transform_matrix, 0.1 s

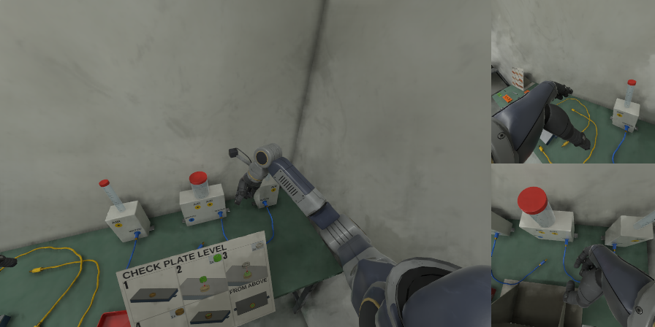R 539 -118 259, -37 55 -75, 81 -20 -55, 17, tips 17 25 107, 17 69 108, 6 44 74, -10 40 66, -21 39 60. L 441 420 421, 47 -12 -87, -62 -75 -23, 96, tips 15 12 123, 21 -106 124, 4 -106 125, -13 -107 122, -28 -104 102. Base. Camera 117 -25 774, 76 -24 -61, -30 -95 0
right matrix: 0.449 0.814 -0.369 0.539 0.810 -0.196 0.552 -0.118 0.377 -0.547 -0.748 0.259; gripper: 0.017; thumb: 0.017 0.025 0.107; index: 0.017 0.069 0.108; middle: 0.006 0.044 0.074; ring: -0.010 0.040 0.066; little: -0.021 0.039 0.060
left matrix: 0.624 -0.623 0.472 0.441 -0.652 -0.748 -0.125 0.420 0.431 -0.230 -0.872 0.421; gripper: 0.096; thumb: 0.015 0.012 0.123; index: 0.021 -0.106 0.124; middle: 0.004 -0.106 0.125; ring: -0.013 -0.107 0.122; little: -0.028 -0.104 0.102
base: 0.000 0.000 0.000

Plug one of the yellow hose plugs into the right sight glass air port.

right matrix: 0.449 0.814 -0.369 0.538 0.810 -0.197 0.552 -0.119 0.377 -0.547 -0.748 0.260; index: 0.017 0.070 0.108
left matrix: 0.624 -0.622 0.473 0.440 -0.652 -0.748 -0.125 0.420 0.431 -0.230 -0.872 0.422
base: 0.000 0.002 0.000
